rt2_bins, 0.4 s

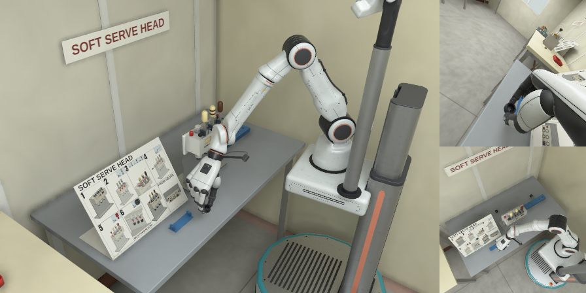R 417 406 78, 2 1 -100, 7 100 2, 12, tips 21 43 176, 21 90 178, 10 63 89, -15 60 80, -31 59 72. Base. Camera -223 1450 1128, 41 -74 -53, -87 -50 1

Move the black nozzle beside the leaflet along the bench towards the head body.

0 104 60 112 127 128 160 255 128 128 128 128 128 128 128 128 128 128 128 128 128 128 128 128 128 128
